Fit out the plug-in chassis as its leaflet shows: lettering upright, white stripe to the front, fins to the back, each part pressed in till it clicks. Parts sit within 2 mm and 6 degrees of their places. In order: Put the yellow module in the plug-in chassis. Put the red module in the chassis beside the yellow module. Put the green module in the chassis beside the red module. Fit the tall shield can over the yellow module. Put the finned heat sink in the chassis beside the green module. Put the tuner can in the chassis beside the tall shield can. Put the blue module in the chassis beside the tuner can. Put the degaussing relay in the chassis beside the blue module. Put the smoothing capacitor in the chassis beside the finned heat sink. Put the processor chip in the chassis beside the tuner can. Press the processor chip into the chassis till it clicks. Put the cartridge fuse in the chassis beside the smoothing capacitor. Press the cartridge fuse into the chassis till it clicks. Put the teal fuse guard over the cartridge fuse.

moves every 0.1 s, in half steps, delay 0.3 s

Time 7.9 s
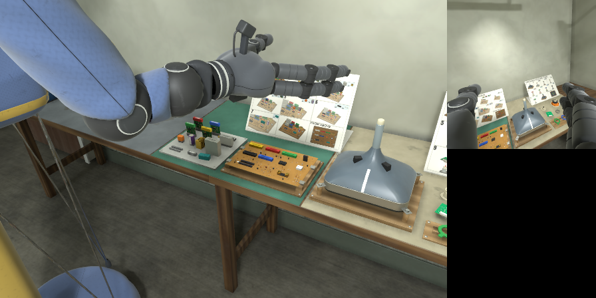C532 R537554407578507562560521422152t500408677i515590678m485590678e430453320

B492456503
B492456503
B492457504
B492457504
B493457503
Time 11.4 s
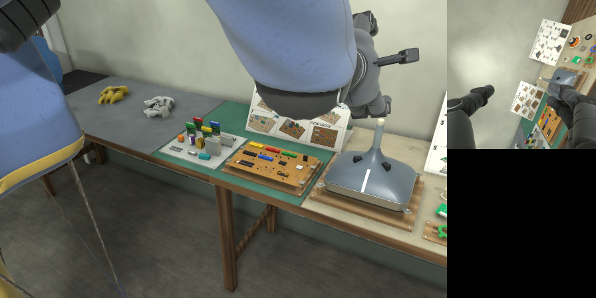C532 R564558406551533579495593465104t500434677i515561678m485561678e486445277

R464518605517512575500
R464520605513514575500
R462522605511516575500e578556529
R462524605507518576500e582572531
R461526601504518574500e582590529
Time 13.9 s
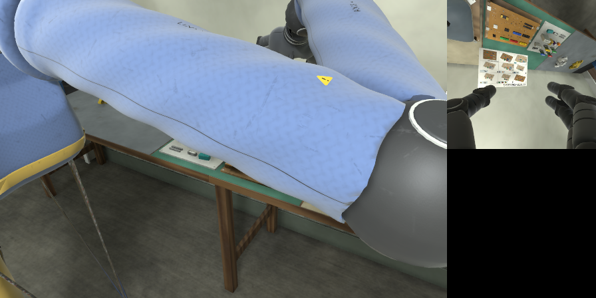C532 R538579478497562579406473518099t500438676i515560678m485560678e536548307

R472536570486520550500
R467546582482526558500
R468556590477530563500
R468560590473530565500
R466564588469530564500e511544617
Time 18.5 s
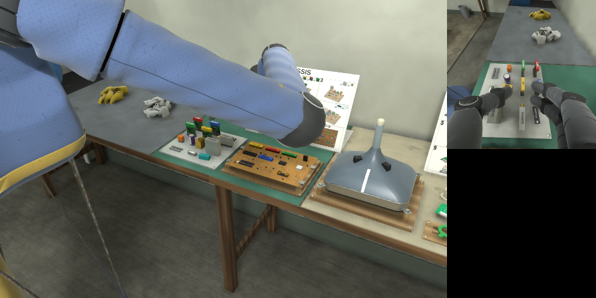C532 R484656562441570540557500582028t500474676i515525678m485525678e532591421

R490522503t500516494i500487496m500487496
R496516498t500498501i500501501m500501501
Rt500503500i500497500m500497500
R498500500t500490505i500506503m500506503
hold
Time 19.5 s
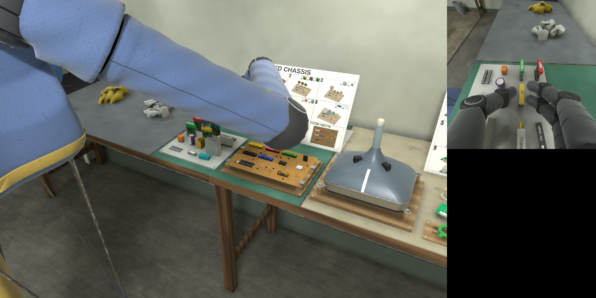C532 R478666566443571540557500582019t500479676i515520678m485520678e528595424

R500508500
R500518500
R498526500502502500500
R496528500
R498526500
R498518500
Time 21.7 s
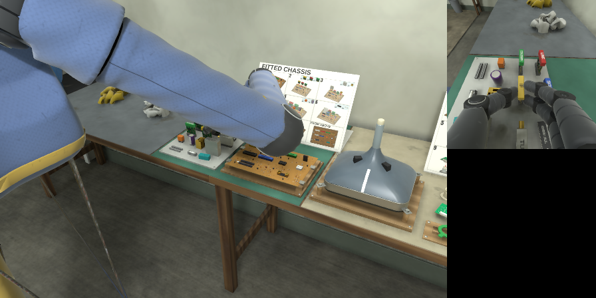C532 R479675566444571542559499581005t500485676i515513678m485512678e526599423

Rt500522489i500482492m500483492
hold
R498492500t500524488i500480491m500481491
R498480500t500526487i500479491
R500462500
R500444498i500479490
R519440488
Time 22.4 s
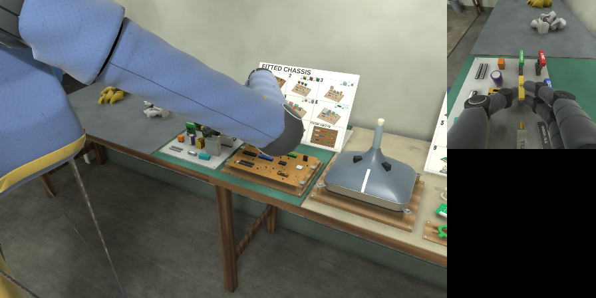C532 R478674567444571542559499581004t500485676i515513678m485512678e526599423

R549448470498500502500e534466478
R577464455498500504500e538464465
R593480447
R596496445498498504500
R597498447499498506500
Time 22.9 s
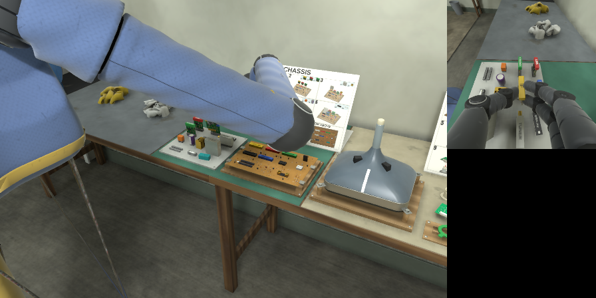C532 R488661561443571542559500581004t500486676i515513678m485511677e533592418

R596498445
R596498445500500502500
R593498447500500502500
R581500455498500504500e521468486
R560506465e514476496
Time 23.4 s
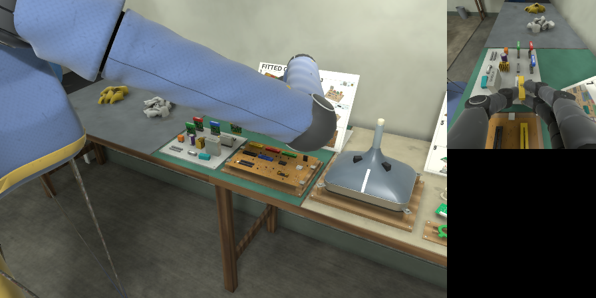C532 R514661547441569541559502581004t500486676i515513678m485511677e540586407

R538516478
R519518488
R506514495500500500500
R500508498
hold
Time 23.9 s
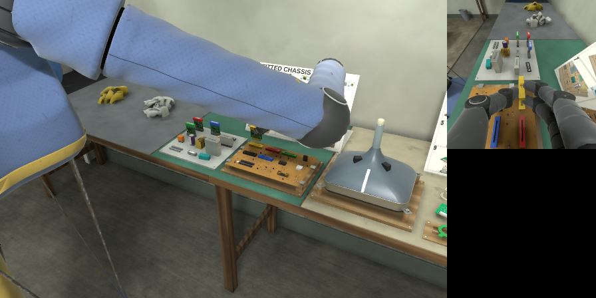C532 R529664539439568541559504581004t500486676i515513678m485511677e543582404

hold
hold
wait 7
R491502505493502495500
R485506510487504489500
R485504510489504489500
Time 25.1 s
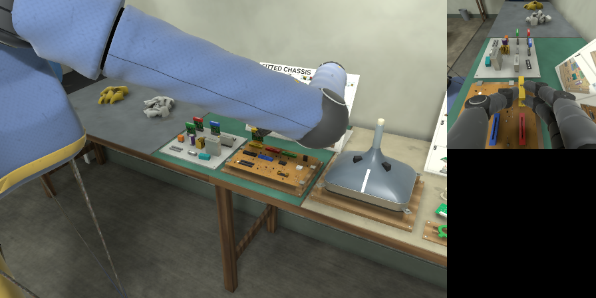C532 R529665539439568541559504581004t500486676i515513678m485511677e542582404

R491504505493502493500
R492508501500500500500
R492512501505500506500
R498514498507500509500
R504512496507500509500
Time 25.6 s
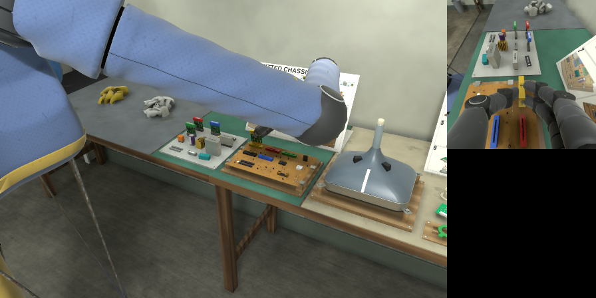C532 R527667540444574537561506579004t500486676i515513678m485511677e542582407

R504512496505500507500
hold
R496506498
hold
hold
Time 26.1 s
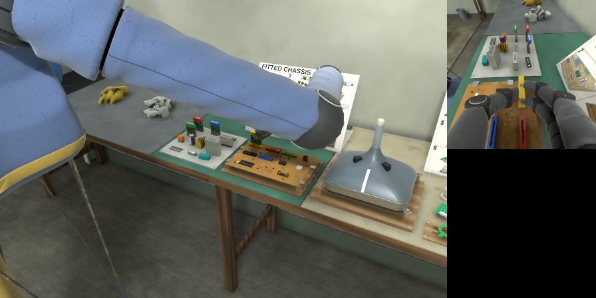C532 R528669540439568541560506579003t500486676i515513678m485511677e541584407

R496512498
R494518499
R494522499
R496522500
hold
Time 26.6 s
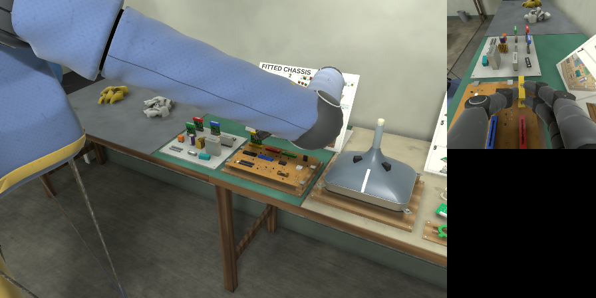C532 R528670540439568541560506580003t500486676i515513678m485511677e540585407

hold
R494512497
R494504497
hold
R496504496
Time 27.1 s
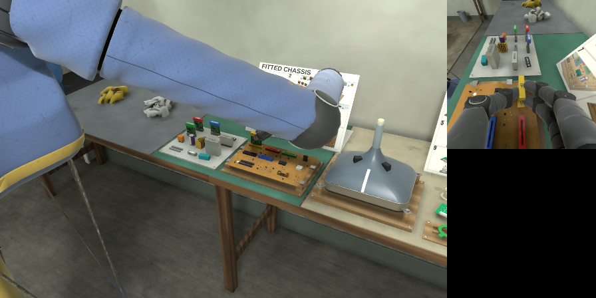C532 R528670540439567541560506579003t500486675i515513678m485511677e540585408

hold
hold
R496502498t500519491i500484493m500485493
R496498498t500506497i500494498m500495498
Rt500499500i500501500m500501500
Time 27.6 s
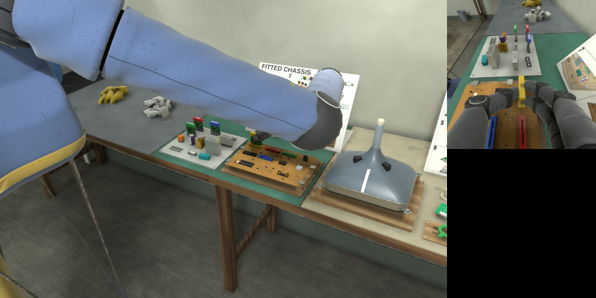C532 R528670540439568541560506579003t500486675i515513678m485511677e540585407

Rt500498500i500502500m500502500
Rt500497500i500503500m500503500
Ri500503500m500503500
Rt500498500
R496494500t500498500i500503500m500504500
R496484500t500498501m500504500
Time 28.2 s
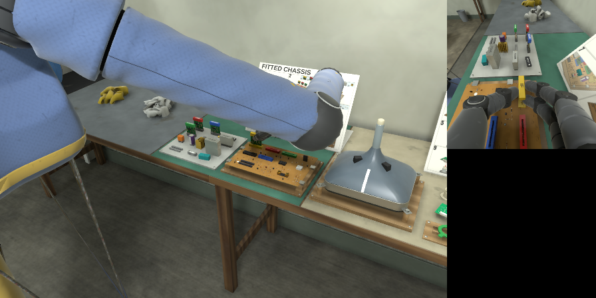C532 R528670540439568541560506579011t500482676i515517678m485515678e540585406

R498472498t500497501i500502500
R498454498m500502500
R493444505
R467448526
R439460547500498498500e496496533
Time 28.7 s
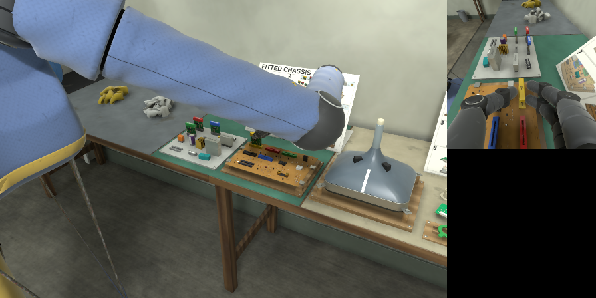C532 R528665540439568541561506579018t500479676i515520678m485519678e542584405

R419478566502498498500
R414488572
R411498570502498498500
R410496573504498498500
R410498573
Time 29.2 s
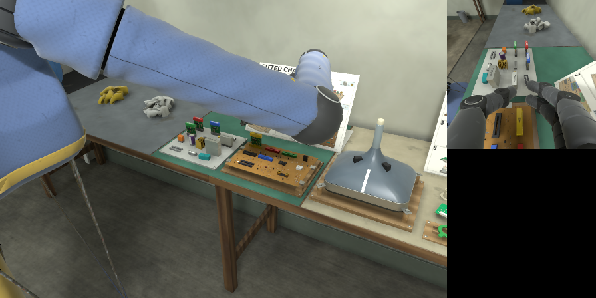C532 R513657552440568541560505580018t500479677i515520678m485519678e539584412

R411498570502500498500e469514562
R411496570502500498500e469510564
R412496572504500498500e465510564
R410498573504500498500
R411502568
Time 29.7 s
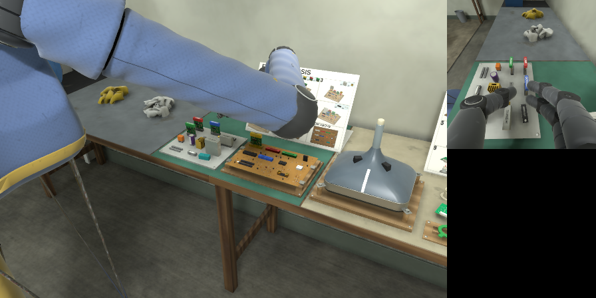C532 R490657571440569541559503581018t500479677i515520678m485519678e531589428

R422514559502500496500
R439526547
R461530531502500498500
R480528516
R491520505502500500500
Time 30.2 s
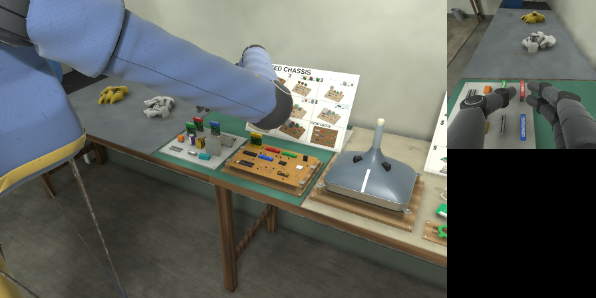C532 R470661588441569542558500581018t500479677i515520678m485519678e521592444

R496514500
hold
R496500500
hold
hold
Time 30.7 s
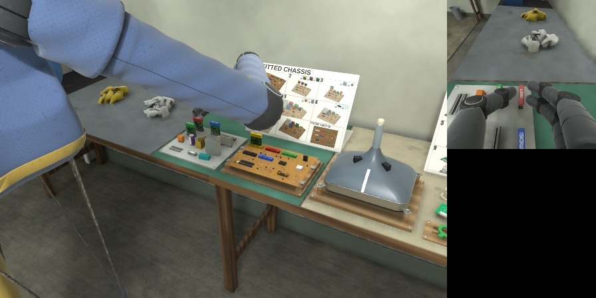C532 R468666590441569542558500582018t500479677i515520678m485519678e517594446

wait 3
R498502498
R500510498
R500520500
R498526500
R498528500
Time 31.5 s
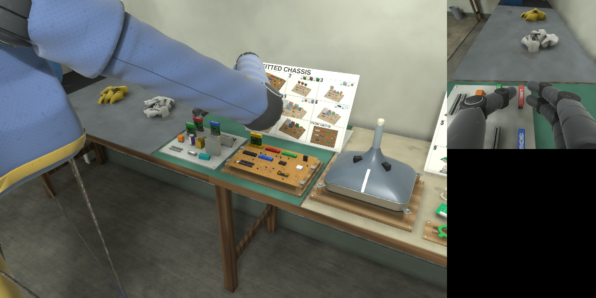C532 R468667590441569542558500582018t500479677i515520678m485519678e517595446

R498526498
R498520498502500498500
R498512498
hold
R498498500500500500500
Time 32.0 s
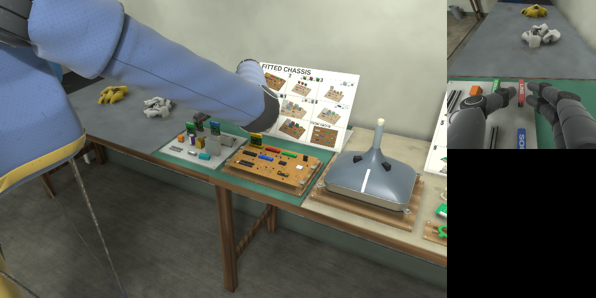C532 R468674590441569542558499582018t500479677i515520678m485519678e515597446

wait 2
Rt500505500i500495500m500496500
R498498500
Rt500505500i500495500
Rt500505500i500495500m500496500
R498498500t500501500i500499500m500496500
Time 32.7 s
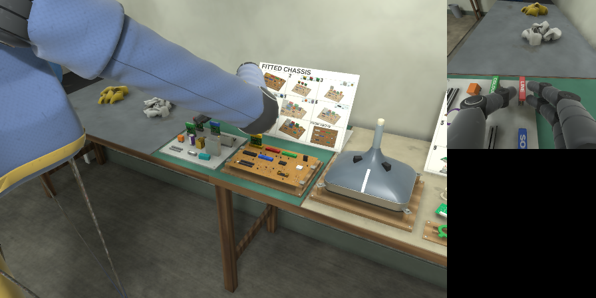C532 R468675590441569542558499582015t500481677i515518678m485518678e515597446

Rt500499500
Rt500506498i500495498m500497499
Rt500517493i500487495m500491496
Rt500526488i500481492m500484493
Rt500524488i500481492m500484493
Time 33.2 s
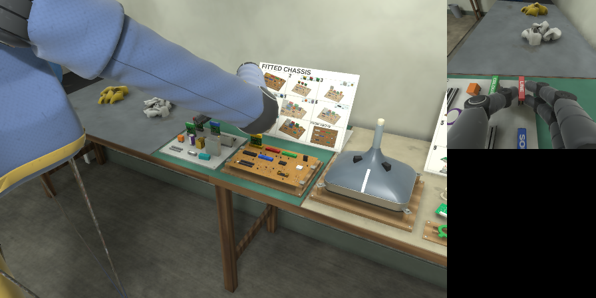C532 R468675590441569542558499582008t500483677i515515678m485514678e515597446

Rt500524487i500479491m500483492
Rt500526486i500477490m500481491
R498498500
hold
R500492500m500482492
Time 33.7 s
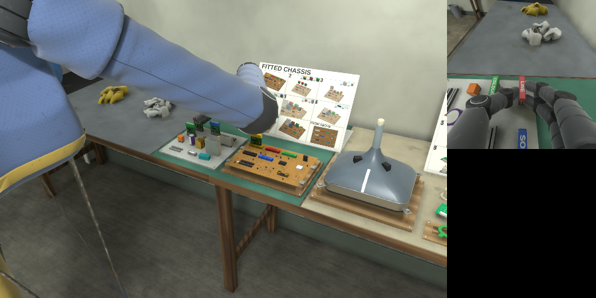C532 R468675590441569542558499582004t500487676i515514678m485512677e515597447

R500480500
R500462500e514482502
R500444498
R511430489
R527420473
R551422454500500502500
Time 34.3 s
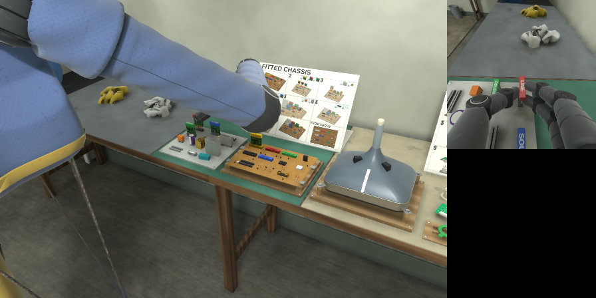C532 R469669590441569543558499581003t500487676i515514678m485511677e517595446

R568436442
R579460435500498504500e548474444
R585478430e546476440
R586490428e539480439
R588496428498500502500e533482440
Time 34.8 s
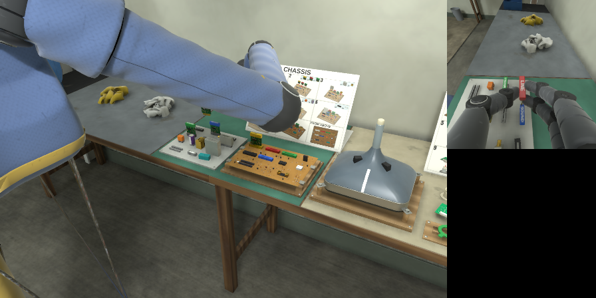C532 R483652578441568543558499581003t500487676i515514678m485511677e529589433

R586498428e530482444
R586500428500500502500e528482444
R588498428e528478446
R588498428500500502500e527476451
R588498428
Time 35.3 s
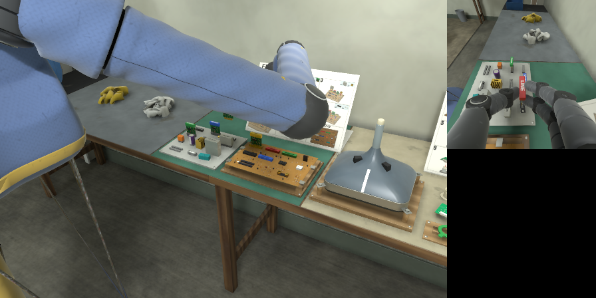C532 R506651559440567543558500581003t500487676i515514678m485511677e538585415

R586498428500500502500
R586504428
R585518430498498502500e517472476
R574532439498498502500e519464486
R557546453e512474497
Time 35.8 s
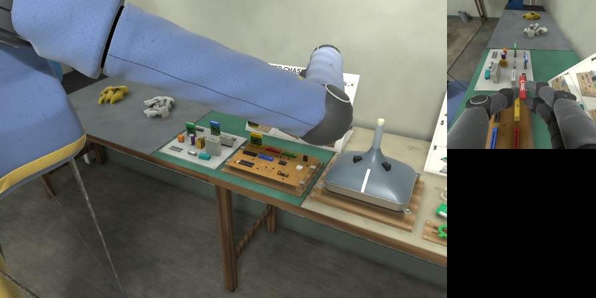C532 R530651540439566544559500581003t500487676i515514678m485511677e545579401

R537550470500500500500i500476489m500484493e501494508
R516546484e494508515
R503532494e494508517
R498518498
R496508498
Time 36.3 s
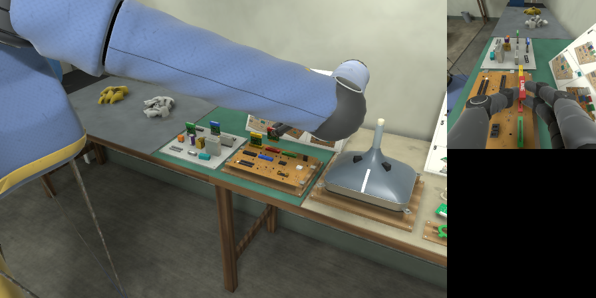C532 R544663529438565544558501581003t500487676i515514678m485511677e547575399

hold
hold
hold
R498498500
hold
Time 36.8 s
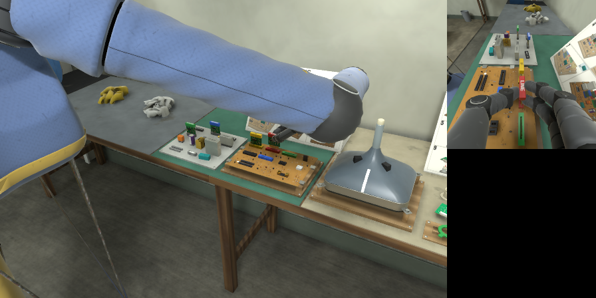C532 R544666529438565544558501581003t500487676i515514678m485511677e546576400

hold
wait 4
R490498501495502493500
R484498504490504487500
R487498506490502487500
R491500505495500493500
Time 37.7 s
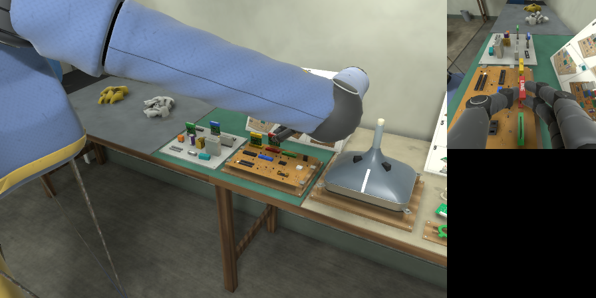C532 R544666529439567543559501581003t500487676i515514678m485511677e546576399

R492508503500500500500
R494514501505500506500
R500514498507500509500
R504512496507500511500
R502510496
